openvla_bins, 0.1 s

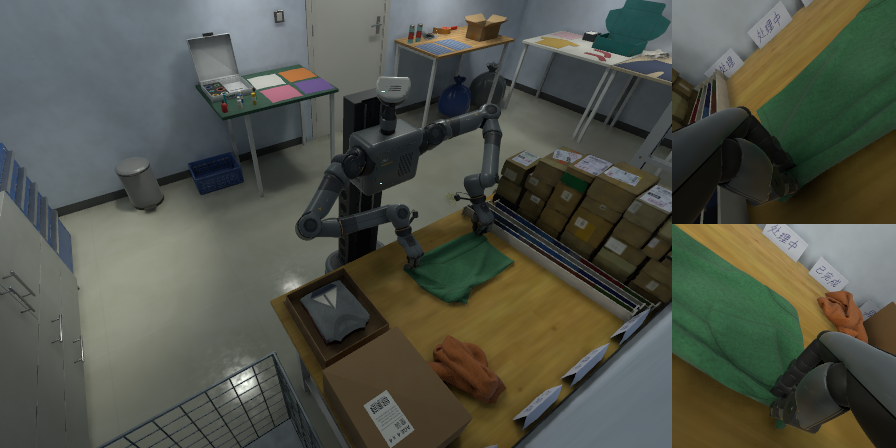R 308 156 1393, 1 73 68, 49 59 -64, 0, tips 16 35 124, 24 51 125, 6 53 126, -13 48 121. L 628 34 1526, 1 74 68, -49 -59 64, 0, tips 17 -36 125, 24 -51 125, 6 -50 125, -13 -47 121. Base. Camera 1103, 0 -73 -68

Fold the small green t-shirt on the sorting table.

125 127 134 128 128 128 0 128 128 128 128 128 128 128 128 128 128 128 128 125 127 134 128 128 128 0 128 128 128 128 128 128 128 128 128 128 128 128 128 128 128
